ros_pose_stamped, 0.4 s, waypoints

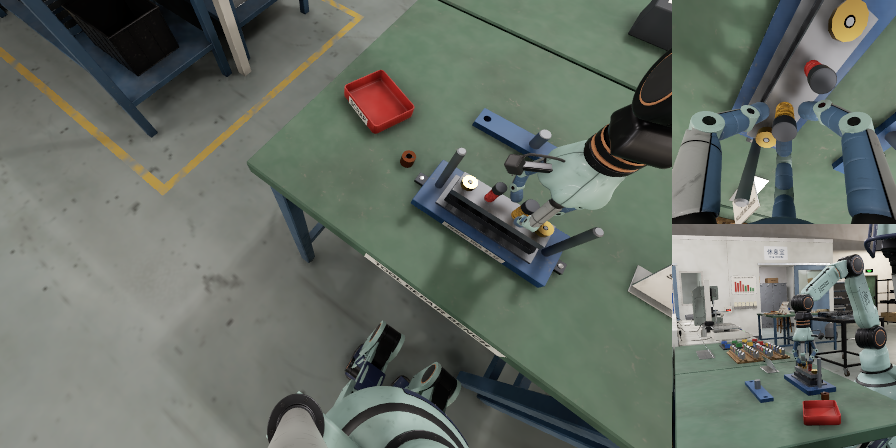R 380 114 97, -1 0 -100, 100 2 -1, 34, tips 0 -25 146, 22 12 147, -22 12 146. Base. Camera 25 245 534, 28 23 -93, 62 -78 0
pose: {position: {x: 0.3798, y: 0.1136, z: 0.0974}, orientation: {x: -0.702, y: -0.713, z: 0.003, w: 0.003}}
gripper: {position: 0.0345}
thumb: {thumb_x: 0.0000, thumb_y: -0.0254, thumb_z: 0.1462}
index: {index_x: 0.0221, index_y: 0.0124, index_z: 0.1469}
middle: {middle_x: -0.0216, middle_y: 0.0125, middle_z: 0.1462}
base: {forward: 0.0000, left: 0.0000, turn_left: 0.000}

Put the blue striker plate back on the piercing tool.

pose: {position: {x: 0.3845, y: 0.1146, z: 0.1497}, orientation: {x: -0.702, y: -0.713, z: 0.002, w: 0.003}}
gripper: {position: 0.0358}
thumb: {thumb_x: 0.0000, thumb_y: -0.0257, thumb_z: 0.1462}
index: {index_x: 0.0226, index_y: 0.0127, index_z: 0.1469}
middle: {middle_x: -0.0222, middle_y: 0.0127, middle_z: 0.1463}
base: {forward: 0.0000, left: -0.0002, turn_left: 0.000}
